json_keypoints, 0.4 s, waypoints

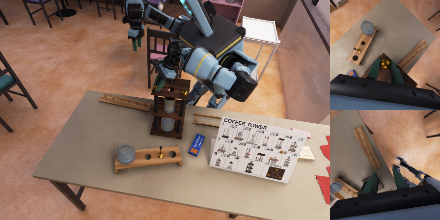R 446 -200 389, -1 -1 -100, -82 -58 1, 42. L 513 155 373, 42 -8 -90, -18 -98 0, 28. Base. Camera 881 766 993, -38 -55 -74, -85 52 5
{"right": {"points": [447.2, -199.0, 508.6, 471.4, -181.8, 388.2, 420.8, -217.6, 388.9]}, "left": {"points": [461.8, 164.1, 481.0, 508.3, 131.0, 372.8, 516.9, 178.2, 372.6]}, "base": [0.0, 0.0, 0.000]}

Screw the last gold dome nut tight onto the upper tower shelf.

{"right": {"points": [447.0, -198.4, 508.6, 471.1, -181.3, 388.2, 420.6, -217.1, 389.0]}, "left": {"points": [461.8, 164.1, 479.1, 508.2, 134.2, 370.4, 515.7, 175.7, 370.4]}}
